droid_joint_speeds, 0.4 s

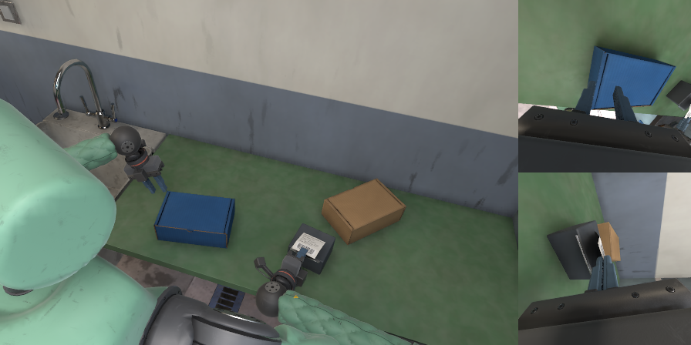R joints 29 62 -78 131 -37 -83 11, 587 -303 120, 95 -22 -24, 23 -5 97, 0. L joints 37 49 -47 114 70 -83 59, 677 205 145, 6 -33 -94, 15 -93 34, 32. Torso joints 865. Base. Camera -113 -320 1111, 70 16 -70, 27 -96 4

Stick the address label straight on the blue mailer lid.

[0.16, -0.23, -0.02, 0.10, 0.11, -0.03, -0.30, 0.97, 0.01, -0.01, 0.00, -0.01, 0.00, 0.00, 0.00, 0.71, -0.003, 0.000, 0.000, 0.000]
